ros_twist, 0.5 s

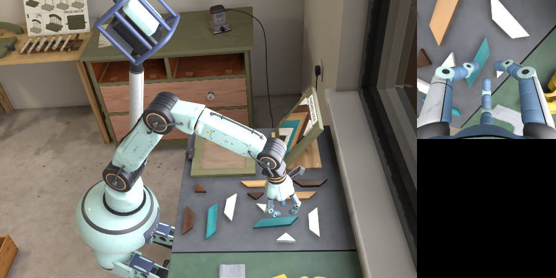R 576 -14 88, 13 5 -99, 34 -94 0, 32, tips 0 -24 147, 21 12 147, -21 12 147. Base. Camera 767 -947 1226, -31 69 -65, 94 32 -11

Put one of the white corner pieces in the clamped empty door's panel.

twist: {linear: {x: 0.024, y: -0.078, z: -0.057}, angular: {x: -0.15, y: 0.19, z: 1.25}}
gripper: {position: 0.032}
thumb: {thumb_x: 0.000, thumb_y: 0.000, thumb_z: 0.000}
index: {index_x: 0.000, index_y: 0.000, index_z: 0.000}
middle: {middle_x: 0.000, middle_y: 0.000, middle_z: 0.000}
cmd_vel: {linear: {x: 0.000, y: 0.000}, angular: {z: 0.000}}
